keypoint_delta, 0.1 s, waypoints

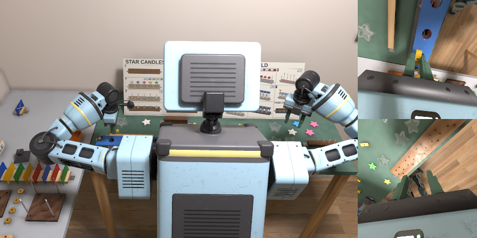R 492 913 960, 0 100 0, 86 0 -52, 44. L -273 1001 993, -1 100 0, -1 0 -100, 12. Base. Camera 1164, 1 68 73, 100 -1 0

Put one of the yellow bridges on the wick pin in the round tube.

R501500500494500502502501498 L495500498499500513499500488 B500500500
